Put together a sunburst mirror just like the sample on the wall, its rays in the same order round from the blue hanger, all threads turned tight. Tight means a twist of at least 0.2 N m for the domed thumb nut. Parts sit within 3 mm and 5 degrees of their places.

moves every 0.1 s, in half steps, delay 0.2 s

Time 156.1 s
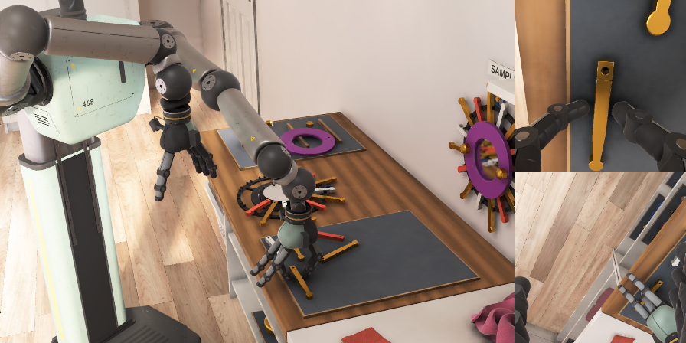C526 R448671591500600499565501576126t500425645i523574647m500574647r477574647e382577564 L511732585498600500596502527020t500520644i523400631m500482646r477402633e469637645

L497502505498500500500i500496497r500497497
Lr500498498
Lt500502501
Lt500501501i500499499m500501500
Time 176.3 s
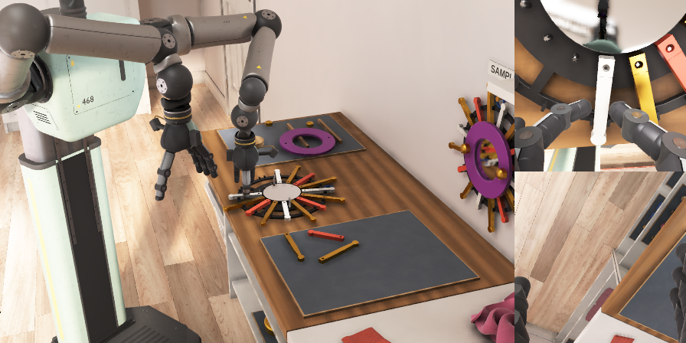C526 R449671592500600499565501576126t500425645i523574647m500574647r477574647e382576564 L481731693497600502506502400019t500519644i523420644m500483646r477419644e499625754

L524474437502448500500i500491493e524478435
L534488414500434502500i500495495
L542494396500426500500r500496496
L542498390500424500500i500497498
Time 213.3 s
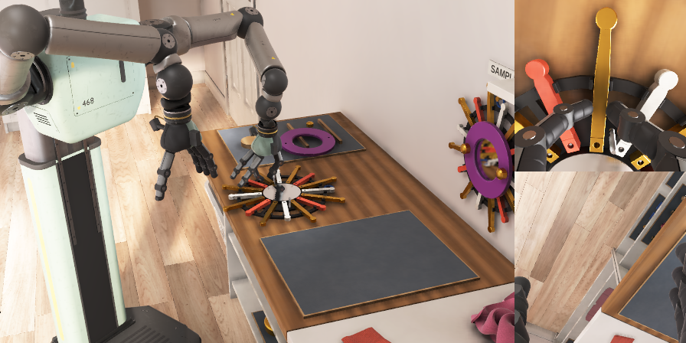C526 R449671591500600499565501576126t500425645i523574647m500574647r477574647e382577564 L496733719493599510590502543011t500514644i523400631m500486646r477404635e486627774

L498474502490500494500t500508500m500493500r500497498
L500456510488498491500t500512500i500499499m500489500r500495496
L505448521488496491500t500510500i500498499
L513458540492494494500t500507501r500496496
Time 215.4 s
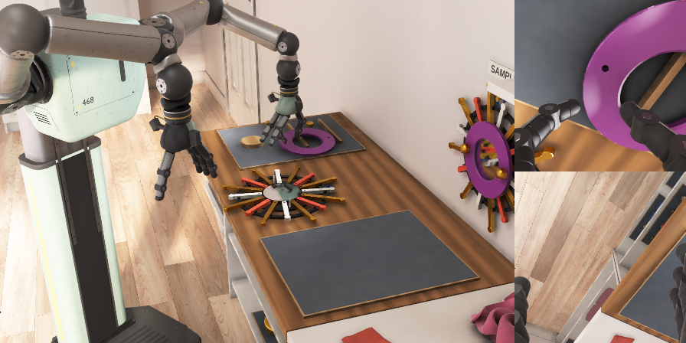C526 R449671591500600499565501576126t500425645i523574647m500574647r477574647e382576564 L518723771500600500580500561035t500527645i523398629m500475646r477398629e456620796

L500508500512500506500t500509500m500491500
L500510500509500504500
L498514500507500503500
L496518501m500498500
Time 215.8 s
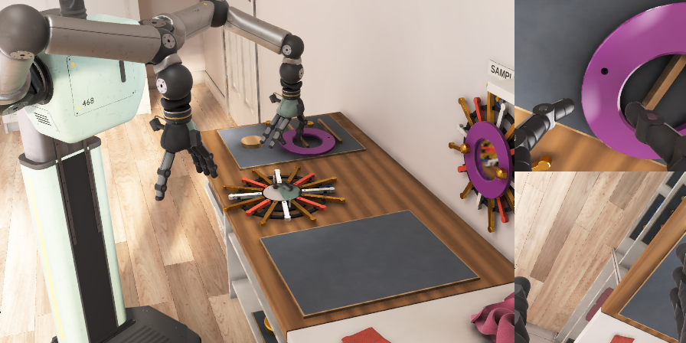C526 R449671591500600499565501576126t500425645i523574647m500574647r477574647e382577564 L518724771496600507580499560048t500533645i523398629m500468647r477398629e461621794

L496520501
L498518498
L500514498
L498510498
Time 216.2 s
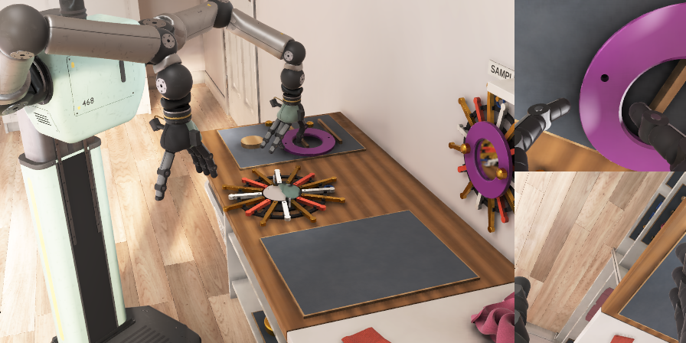C526 R449671592500600499565501576126t500425645i523574647m500574647r477574647e382577564 L518728771495599510580498560053t500536645i523398629m500465646r477398629e464622793

L496506501
hold
L498498500
hold
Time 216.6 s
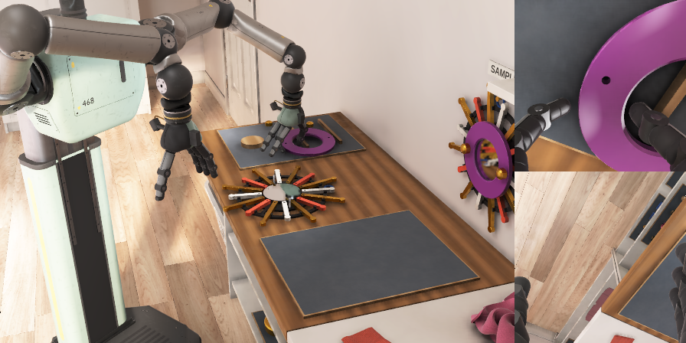C526 R449671591500600499565501576126t500425645i523574647m500574647r477574647e382577564 L518731771495599510580498560053t500536645i523398629m500465647r477398629e465622792

hold
L500498498t500496500m500503500
Lt500495500m500505500
Lt500495500
L496498501t500495500m500505500
Lt500495500m500505500
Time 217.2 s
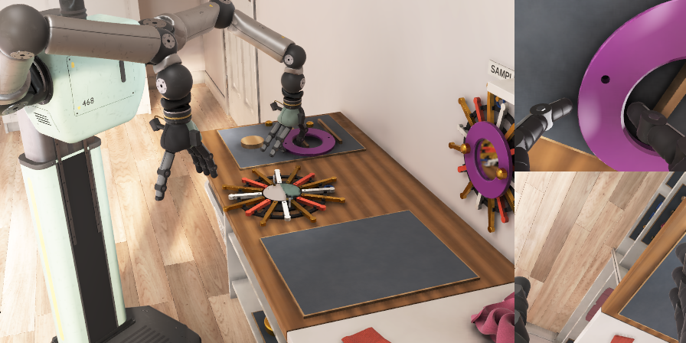C526 R449671591500600499565501576126t500425645i523574647m500574647r477574647e382577564 L518731771495599509580498560048t500533645i523398629m500468647r477398629e465622792

L498498498t500494500m500505500
L498498498t500500499m500505500
Lt500494499m500509498
Lt500483495i500504503m500526491r500504504
L498496500t500472489i500506505m500539481r500506505
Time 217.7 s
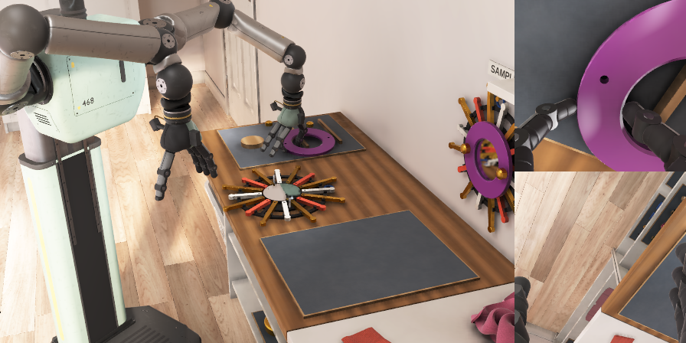C526 R449671592500600499565501576126t500425645i523574647m500574647r477574647e382577564 L518731771495599510580498560040t500530645i523398629m500472647r477398629e465622792

L498486500495500497500t500470488i500506505m500541479
L497474497491502496500t500469487i500506505m500542478r500506505
L491456486488512494500i500506505m500542479r500506505
L485444471488526492500i500507505r500507505
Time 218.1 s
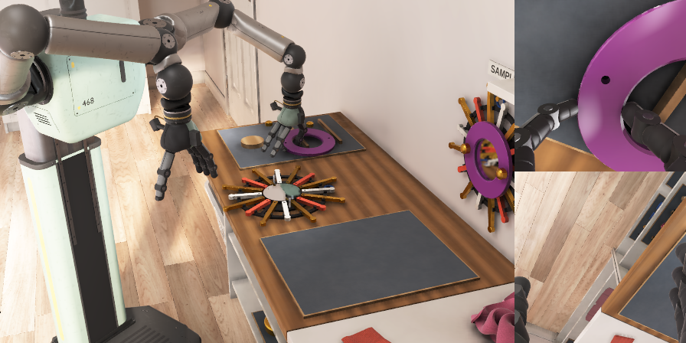C526 R449671591500600499565501576126t500425645i523574647m500574647r477574647e382577564 L518731771495599509580498560036t500528645i523402633m500474646r477402633e464622793

L478450450493544495500i500507504
L471470429498558498500e502502500
L467486409500566500500i500505503r500504503e517508494
L465494399500570500500i500507504r500505503
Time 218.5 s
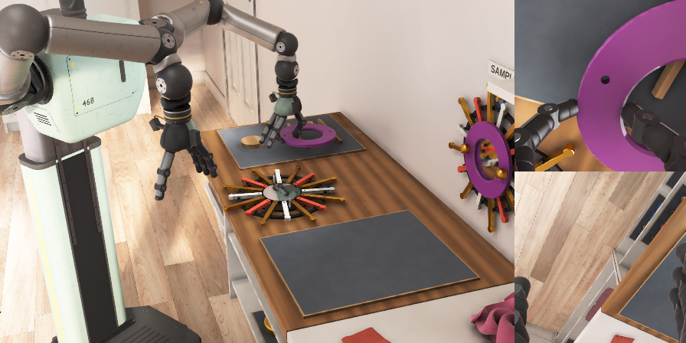C526 R448671592500600499565501576126t500425645i523574647m500574647r477574647e382577564 L515721765500600500590500544036t500528645i523410639m500474646r477410639e457619796

L460498396500572500500
L457496395500570498500t500470488r500501500
L457496393500570498500i500503501r500501500
L459496392500572500500r500502501
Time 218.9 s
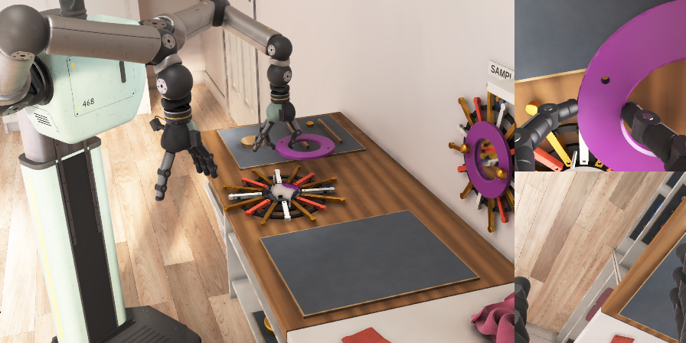C526 R449671591500600499565501576126t500425645i523574647m500574647r477574647e382577564 L508719744500600500600500494036t500528645i523417643m500474646r477415642e463621793

L463500404500570500500i500502501r500504502
L466504415500566500500
L472510433498554498500
L478518450498540498500i500502501r500502501
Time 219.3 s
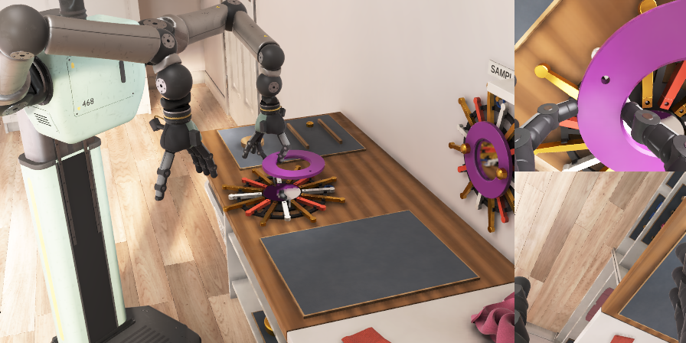C526 R449671591500600499565501576126t500425645i523574647m500574647r477574647e382577564 L500720721500600501582500443036t500528645i523420644m500474646r477417643e476624784

L485518473500522500500
L493514487500510500500
hold
L498500498
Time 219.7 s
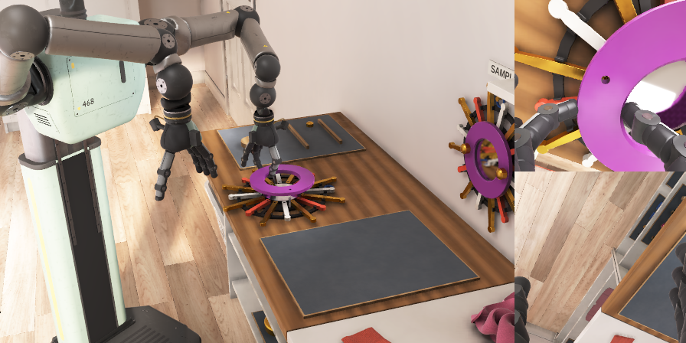C526 R449671591500600499565501576126t500425645i523574647m500574647r477574647e382577564 L496723710500600500561500421036t500528645i523422645m500474646r477419644e484627777

hold
hold
hold
L496500499500498498500
L496504499
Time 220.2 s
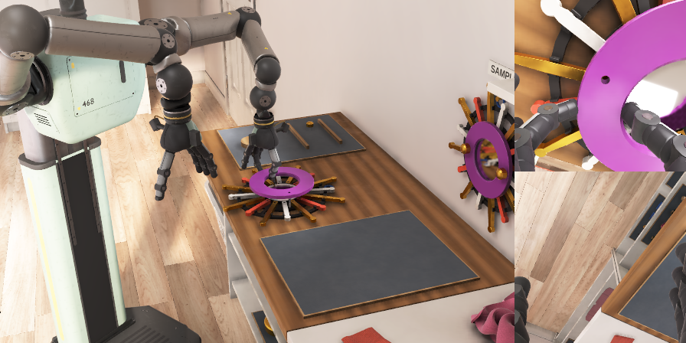C526 R449671592500600499565501576126t500425645i523574647m500574647r477574647e382577564 L496724709500600500560500420036t500528645i523422645m500474646r477420644e485627776

L496504499
L498504500
L498506500
L498508500
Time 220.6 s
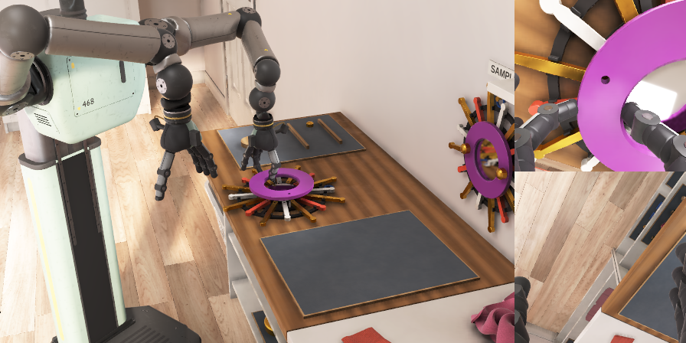C526 R449671591500600499565501576126t500425645i523574647m500574647r477574647e382577564 L496726709500600500560500420036t500528645i523422645m500474646r477420644e485628776

L498508500498498498500
L498508498
L498508500
L498508498
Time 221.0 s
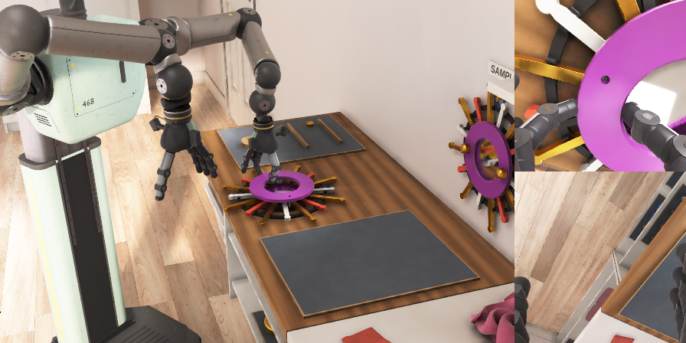C526 R449671591500600499565501576126t500425645i523574647m500574647r477574647e382577564 L496728709500600500561500421036t500528645i523422645m500474646r477420644e485628776

L498506498
L496504501
L496502501
L498502500
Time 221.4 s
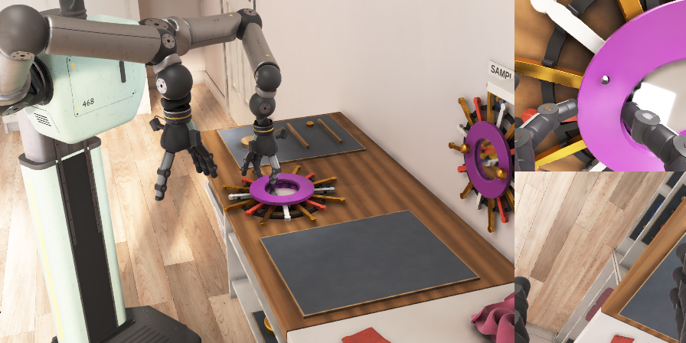C526 R449671591500600499565501576126t500425645i523574647m500574647r477574647e382577564 L496730709500600500561499421036t500528645i523422645m500474646r477420644e485629775

hold
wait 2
L498498498500500500500t500484495m500523492
Lt500499500m500501500
Lt500501500m500500501
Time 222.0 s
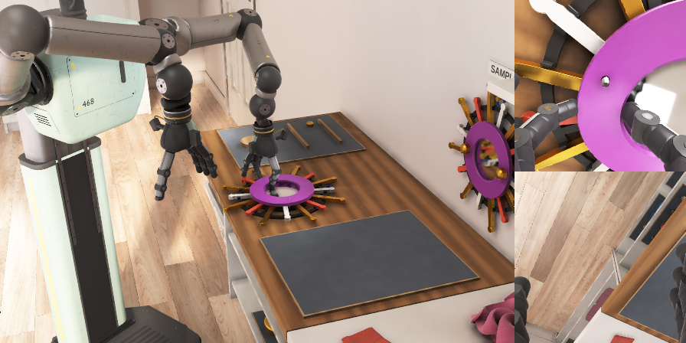C526 R449671591500600499565501576126t500425645i523574647m500574647r477574647e382577564 L496731709501600500561499421036t500528645i523422645m500474646r477420644e485629775

L498500500m500501500
Lt500501500m500501500
Lt500501500m500501499
Lt500505500i500498499m500496499r500499499
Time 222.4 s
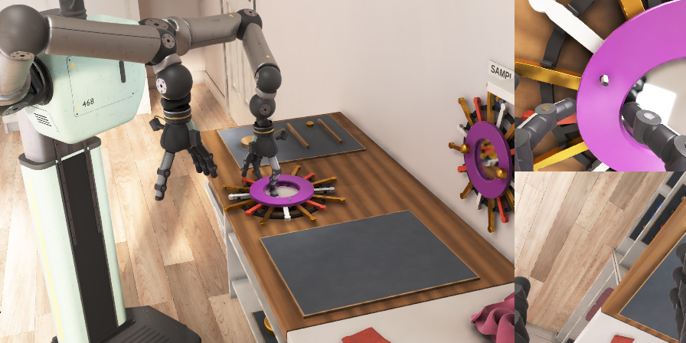C526 R449671591500600499565501576126t500425645i523574647m500574647r477574647e382577564 L496731709500600500561500421040t500529645i523422645m500471647r477420644e485629775

Lt500508500i500487493m500494499r500488493
Lt500509500i500483490m500494500r500486492
Lt500508500i500483489m500497500r500487492
Lt500506500i500488491r500489492
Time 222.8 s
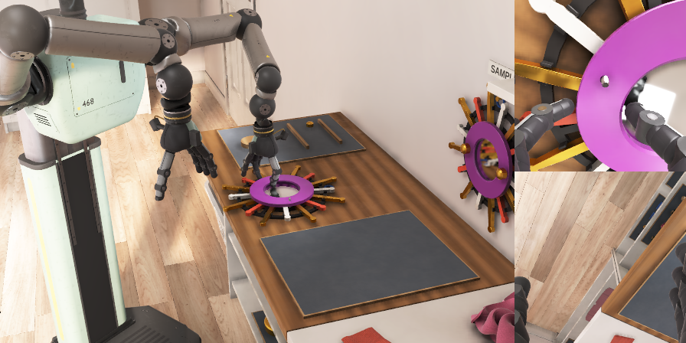C526 R449671591500600499565501576126t500425645i523574647m500574647r477574647e382577564 L496731709501600499561499421046t500532645i523419644m500469646r477418643e485629775

Li500491493r500491493
Li500494495r500493494
L498496498t500501501i500496497r500496496
hold
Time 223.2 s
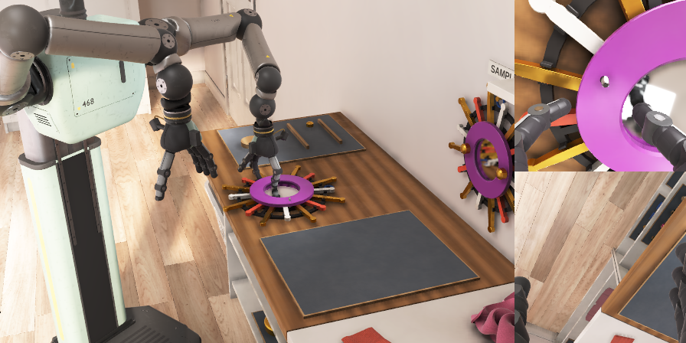C526 R449671591500600499565501576126t500425645i523574647m500574647r477574647e382577564 L496731709500600500561499421056t500539644i523402633m500466646r477402633e485629775

L498496498t500498500i500499499
L496490501t500496500r500498498
L496480501502500500500
L497468507i500497497r500495496
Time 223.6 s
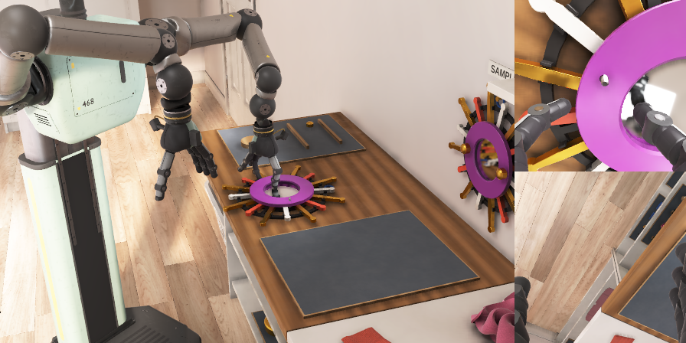C526 R449671591500600499565501576126t500425645i523574647m500574647r477574647e382577564 L496731709500600500561500421056t500539645i523398630m500466646r477402633e486629775

L500456516502496502500i500497498
L501458539500490502500
L500472562500482502500i500497497
L500486588500476500500i500499499e433478558
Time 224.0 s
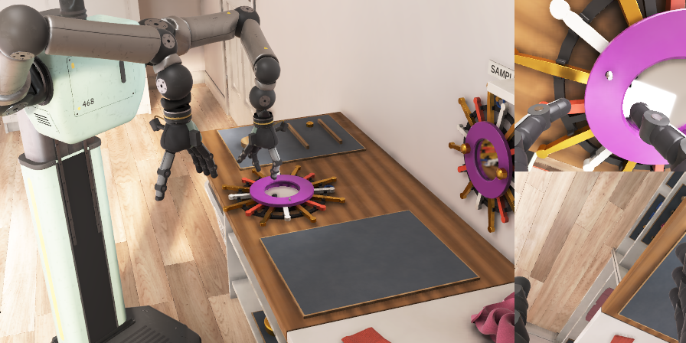C526 R449671591500600499565501576126t500425645i523574647m500574647r477574647e382577564 L496723712500600501563501422053t500537645i523399631m500466646r477400631e484627777

L503494610500472500500e413478567
L504498624500472500500e403478561
L503500631500472500500e403476551
L503500631500470500500e407478542
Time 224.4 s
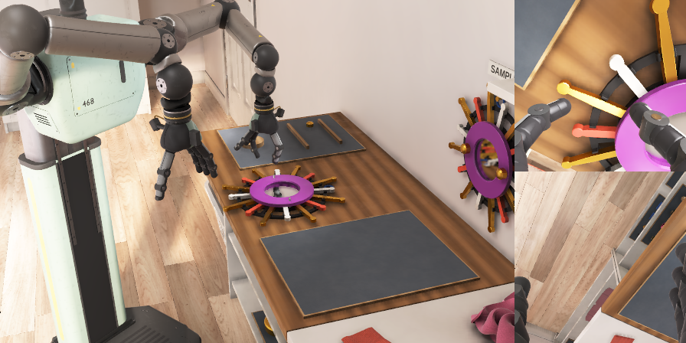C526 R449671592500600499565501576126t500425645i523574647m500574647r477574647e382577564 L496721729499600501574501433053t500536645i523398629m500466646r477398630e469622790

L504498633500470500500e415480532
L504498633502472500500e429480522
L503498637502470500500e436486517
L504498633500470498500e453490509
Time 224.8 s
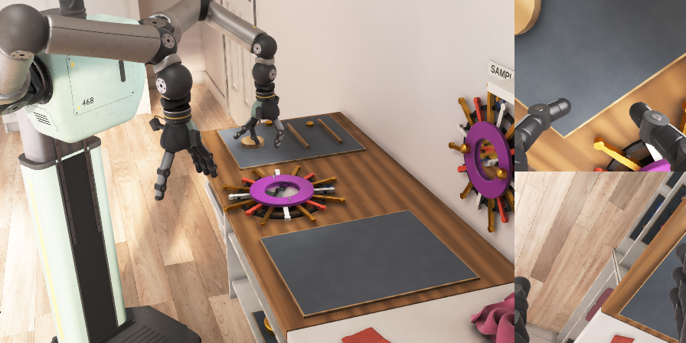C526 R448671591500600499565501576126t500425645i523574647m500574647r477574647e382577564 L498721761499600500588501453053t500536645i523398629m500466646r477398630e448617800

L504498634500470500500e466490506
L504498633502470500500e482494502
L504500634502470500500e490500502
L503500631500472500500e500504502
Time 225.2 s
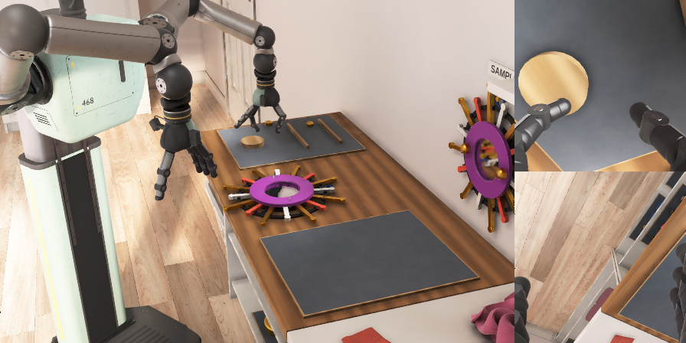C526 R448671592500600499565501576126t500425645i523574647m500574647r477574647e382577564 L499721791499600500597501474053t500536645i523398629m500466646r477398630e437614802

L503500631500470500500e514508499
L503506618502472500500
L502514598502474500500
L502516571502480500500
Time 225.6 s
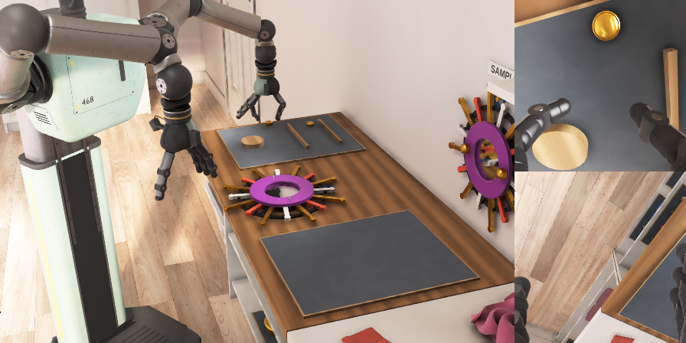C526 R448671592500600499565501576126t500425645i523574647m500574647r477574647e382576564 L500721819498600499600501496053t500536645i523398629m500466646r477398630e437615802

L500514545502488500500
L500506525502494498500
hold
L496498501
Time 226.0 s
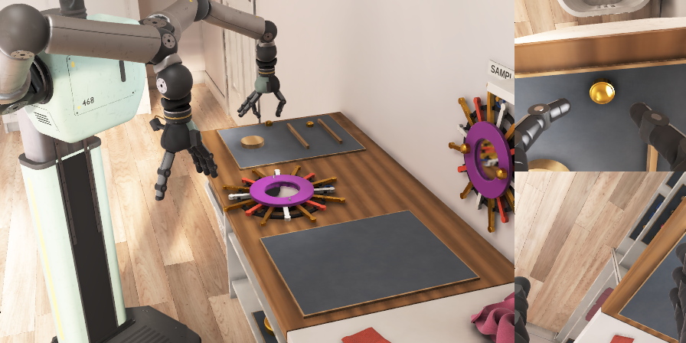C526 R449671592500600499565501576126t500425645i523574647m500574647r477574647e382577564 L500725833499600500600502509053t500536645i523398629m500466646r477398630e443618801

hold
hold
L499508496t500496500m500503501
L499518494500500502500t500495500m500505501
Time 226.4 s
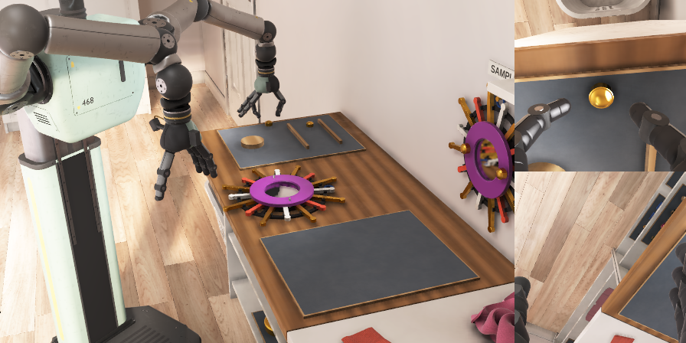C526 R448671591500600499565501576126t500425645i523574647m500574647r477574647e382577564 L500725833499600500600501510053t500536645i523398629m500466646r477398630e443618801

L499524494t500495500m500505500
L498524498t500495500m500505500
L498518498t500495500m500506500
L498510498t500495500m500505500
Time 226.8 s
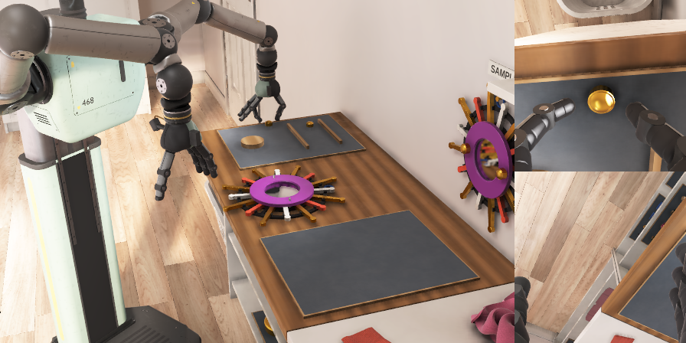C526 R449671591500600499565501576126t500425645i523574647m500574647r477574647e382577564 L501729833498600500600502509046t500533645i523398629m500469647r477398630e445619801

L496504499t500495500m500505500
Lt500495500m500506500
Lt500495500
Lt500495500m500505500
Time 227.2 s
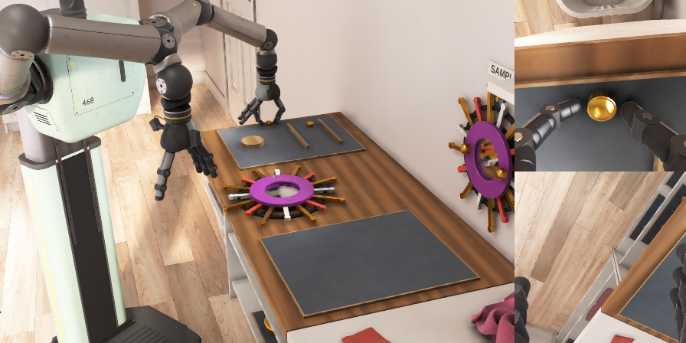C526 R449671592500600499565501576126t500425645i523574647m500574647r477574647e382577564 L500732833498600500600502510034t500527645i523398629m500476647r477398630e446621800

Lt500495500m500506500
Lt500495500
Lt500499499m500502499
L498498500t500489496i500503502m500517493r500501500
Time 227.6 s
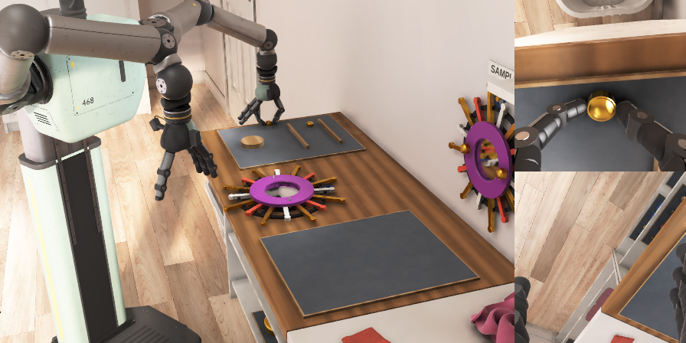C526 R449671591500600499565501576126t500425645i523574647m500574647r477574647e382577564 L500732833498600500600502510024t500522645i523398629m500481647r477398630e446621800

Lt500478490i500506505m500532483r500503503
L498496498t500471486i500506505m500541475r500506505
L498486498i500506505r500507505
L498474498500498498500i500506505r500507505
L497460495500496498500i500507505r500507505e482492504
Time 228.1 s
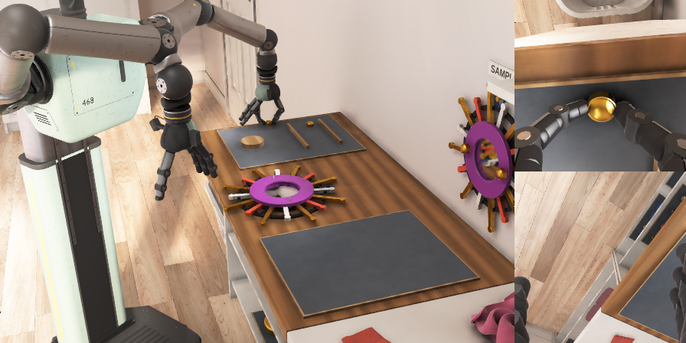C526 R449671592500600499565501576126t500425645i523574647m500574647r477574647e382577564 L500732833498600500600502510020t500521644i523401632m500483646r477402633e446621800

L497454488500490500500i500507504r500507504
L497464470500472500500i500507504r500507504
L498480447500452500500i500507504
L499490422498430500500i500507504r500506503
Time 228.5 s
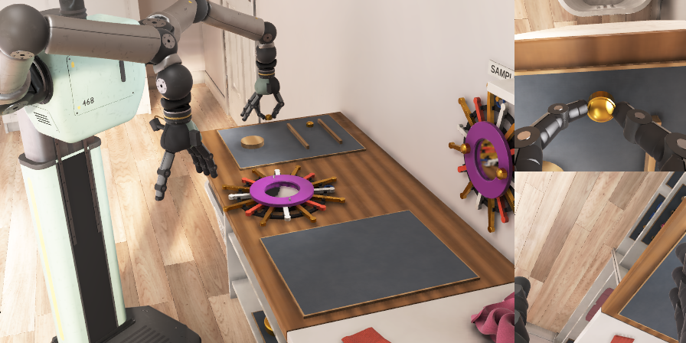C526 R448671592500600499565501576126t500425645i523574647m500574647r477574647e382577564 L500725831499600500599501513020t500520644i523410639m500483646r477411639e442618801

L499496400498412500500i500507504r500506503
L498498385498408500500e475538506
L497496382498408500500i500503501r500504502e484544504
L499496379498408500500
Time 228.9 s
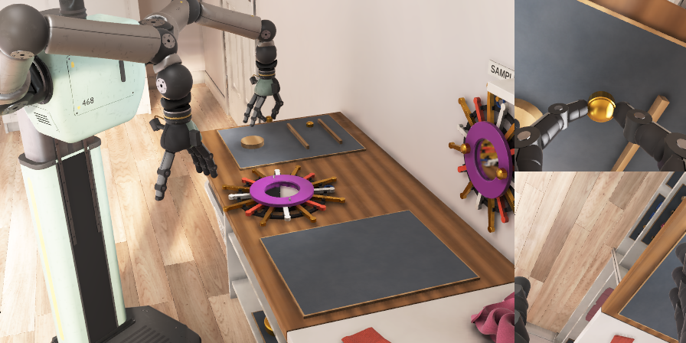C526 R449671592500600499565501576126t500425645i523574647m500574647r477574647e382577564 L501722815499600500581501559020t500520644i523418643m500483646r477418643e435621803

L499496387498414500500
L499498389498416500500i500501501e526504496
L498498394498418502500e534498494
L497498390497416503500e547490491
